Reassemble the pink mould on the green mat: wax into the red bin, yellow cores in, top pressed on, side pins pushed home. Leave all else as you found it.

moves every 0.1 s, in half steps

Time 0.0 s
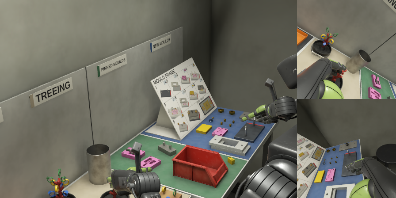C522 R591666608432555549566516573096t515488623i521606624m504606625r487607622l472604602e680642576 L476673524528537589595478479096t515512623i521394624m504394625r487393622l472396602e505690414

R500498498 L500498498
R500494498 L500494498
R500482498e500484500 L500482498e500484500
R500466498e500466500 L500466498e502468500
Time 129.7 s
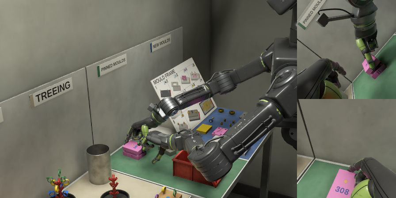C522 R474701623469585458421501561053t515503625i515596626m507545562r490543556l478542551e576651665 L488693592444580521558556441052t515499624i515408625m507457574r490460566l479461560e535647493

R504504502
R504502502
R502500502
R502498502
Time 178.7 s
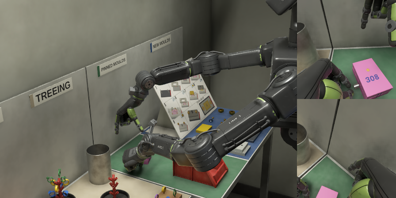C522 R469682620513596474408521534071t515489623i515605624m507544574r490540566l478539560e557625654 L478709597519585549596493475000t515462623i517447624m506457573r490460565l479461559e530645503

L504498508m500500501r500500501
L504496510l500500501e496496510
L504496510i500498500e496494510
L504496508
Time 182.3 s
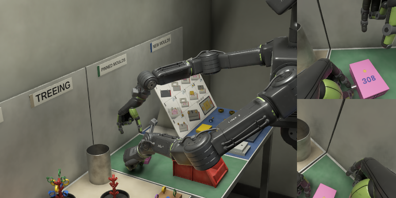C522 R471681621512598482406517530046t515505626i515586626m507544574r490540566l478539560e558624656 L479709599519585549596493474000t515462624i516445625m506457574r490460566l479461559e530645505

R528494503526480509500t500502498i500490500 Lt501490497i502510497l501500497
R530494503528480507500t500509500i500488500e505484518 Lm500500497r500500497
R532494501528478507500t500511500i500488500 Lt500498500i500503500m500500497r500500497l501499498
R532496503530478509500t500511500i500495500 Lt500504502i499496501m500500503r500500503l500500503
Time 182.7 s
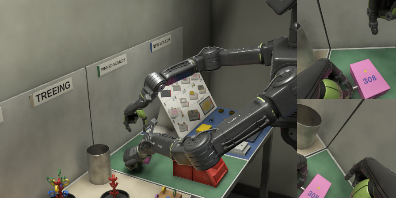C522 R476681622507600502402507519033t515511625i515574626m507544574r490540566l478539560e559621661 L479709599519585549596493475000t515459623i517448624m506456570r490460562l479461556e530645505

R532498503530478509500t500509500i500495500 Lt500501501i499500500m500500503r500500503l500500502
R532498503530478509500t500510500i500497500 Lt500499500m500500501r500499501l500500501
R532498503528478509500t500501499i500496499 Lt500502501i499498501m500500502r500500501l500500501
R532500503528478507500t500512497i501485496m500500499r500500498l501500498
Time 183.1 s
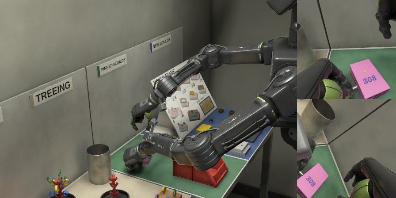C522 R483680623497596527400496501020t515521624i516568625m507544574r490540566l478539560e561620665 L479709599519585549596493475000t515461624i516445625m506457573r490460565l479461558e530645505

R534500503530478507500t500502500i500498500m500500501r500499500l501500500 Lm500500502
R534500503530478509500t500514497i501489497m500500499r500500499l500500499 Lt501502500i500499500
R532502505530480509500t500499501i499507502m499500501r500500501l500500501 L502496498
R532504505530480509500i499506501e502490506 L502492496
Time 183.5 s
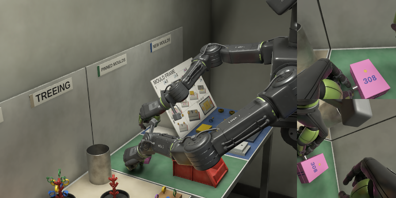C522 R489681625485587547402492484009t515529623i516562624m506544574r490540565l479539559e562619667 L479709599519585549596493474000t515464625i516444626m506457574r490460566l479461559e530645505

R532504503530478509500 L502482492
R532506505530478507500 L503470488500498500500t500499500
R534508505528478507500 L515456487496496498500
R534510505528478509500 L530448489492492494500
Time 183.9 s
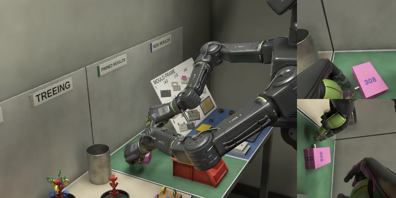C522 R495682626471574561406491466016t515526624i515568625m506544574r490540566l479539560e563617668 L480702596519586548597491477000t515463625i516444626m506457574r490460566l479461559e529643501

R534512505530478509500 L538440498488488491500
R534514507530480509500 L534434509483484487500e480466511
R532518507530480509500e498504496 L511430524481480485500e472458541
R532524507530478507500e498506494 L481434533481480485500
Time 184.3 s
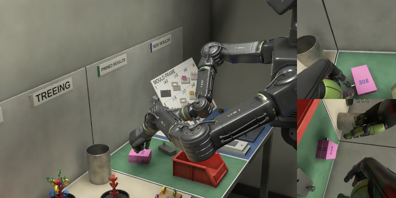C522 R500685627458559569412494452016t515525624i515568625m506544574r490540566l479539560e563618669 L485690597521588542598482489000t515463625i516444626m506457574r490460566l479461559e526636502

R530532507526480507500 L452440540481482487500
R526538505522484507500e506536498 L434448543483486489500
R520532503516488505500e508536500 L430456541488488491500
R514526501510492504500e508528502 L433464533490490492500
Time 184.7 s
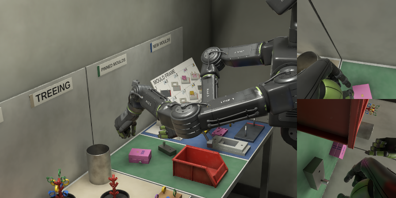C522 R505692629446544572420499440016t515525624i515568625m506544574r490540566l479539560e564624668 L470679607526591533596471504000t515463625i516444626m506457574r490460566l479461559e521627522

R508512502e506518502 L451474522494492496500
R504502500502500500500e504508502 L469484513496496498500
L486494505498498500500
hold
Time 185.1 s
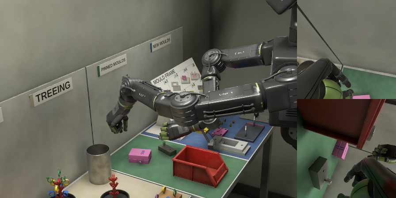C522 R506693629446543572420500440016t515525624i515568625m506544574r490540566l479539560e565626668 L464676610527591531595470507000t515463625i516444626m506457574r490460566l479461559e521623533

hold
L502498498
hold
R502504500
R502512500500498500500e508518504
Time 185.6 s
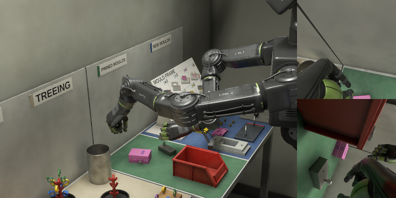C522 R506694629446543572420500440016t515525624i515568625m506544574r490540566l479539560e565627668 L464676609526591531595470507000t515463625i516444626m506457574r490460566l479461559e521623533

R502520500e514532505
R504526500e512532501
R504528500
R502526500
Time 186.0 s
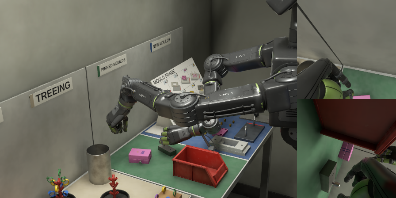C522 R506699629445543572420500439016t515525624i515568625m506544574r490540566l479539560e567633669 L464676610526591531595470507000t515463625i516444626m506457574r490460566l479461559e521623533

R502518498
R502512498
hold
hold
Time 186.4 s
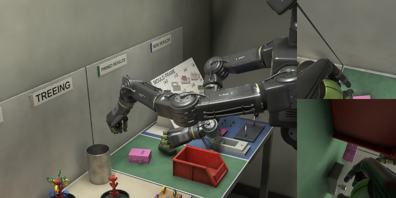C522 R506703629445543572421500439016t515525624i515568625m506544574r490540566l479539560e568635668 L464676609526591531595470507000t515463625i516444626m506457574r490460566l479461559e521623533

hold
Rt500505500i500496500
hold
Ri500496500
Rt500504500i500496500
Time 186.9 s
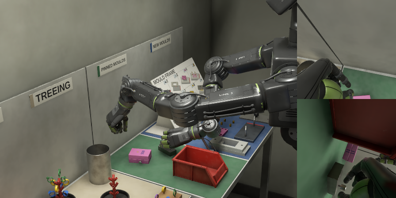C522 R506703629445543572421500439010t515530624i515565625m506544574r490540566l479539560e568635668 L464676609526591531595470507000t515463625i516444626m506457574r490460566l479461559e521623533

Ri500496500
Rt499503500i500496500
Rt499503500i500495500
Rt500504500i501495500
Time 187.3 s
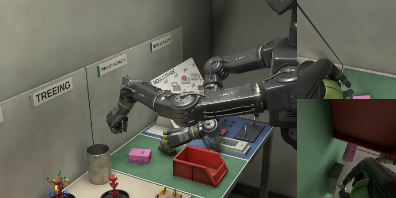C522 R506703629445543572421500439004t515533624i516560625m506544574r490540566l479539560e568635668 L464676609526591531595470507000t515463625i516444626m506457574r490460566l479461559e521623533

Rt500504500i500495500
Rt500501500i500498500
Rt501504499i501494498m500500499r500500499l500500499
Rt501509497i502490496m501500497r500500497l501500497
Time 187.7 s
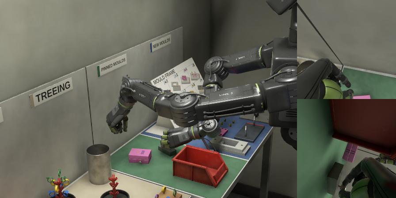C522 R506703629445543572421500439002t515534625i516558626m506544574r490540566l479539559e568635668 L464676609526591531595470507000t515463625i516444626m506457574r490460566l479461559e521623533

Rt501510496i502490496
Rt501511496i502489496m500500497r500500497
Rt501511497m500500497r500500497l501501497
Rm500500497
